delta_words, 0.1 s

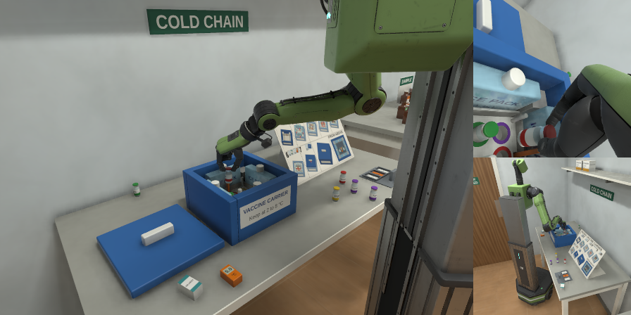R -41 394 855, -8 94 32, -100 -7 -2, 8, tips 15 30 124, 16 60 126, 7 45 62, -10 43 56. Base. Camera 548, -1 39 92, 100 4 0

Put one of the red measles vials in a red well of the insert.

R right 7 down 36 away 7 tipaway 1 ccw 2 tipright 1 close 8t501512497i501488496m500500500r500500500 B500500500
